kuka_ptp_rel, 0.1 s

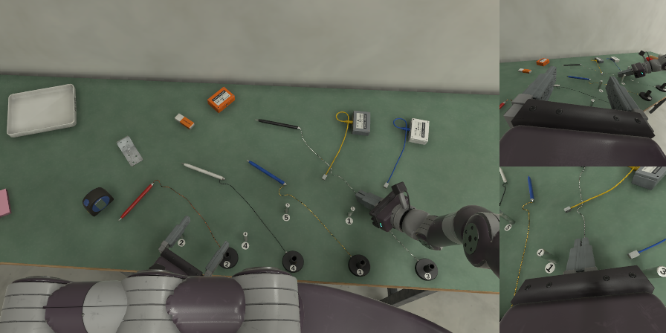R joints -11 54 73 40 -57 -48 -167, 467 36 868, 40 72 -57, 87 -49 0, 2. L joints 110 80 -2 126 -120 -74 156, 192 367 1035, 97 -23 -7, -23 -97 -6, 94. Torso joints 863. Camera -10 176 1922, 40 15 -90, 33 -94 -2

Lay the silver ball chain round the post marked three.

R: PTP_REL {A1 0.15, A2 -0.14, A3 0.05, A4 0.11, A5 -0.15, A6 -0.04, A7 0.01}
R: GRIP(2.4)
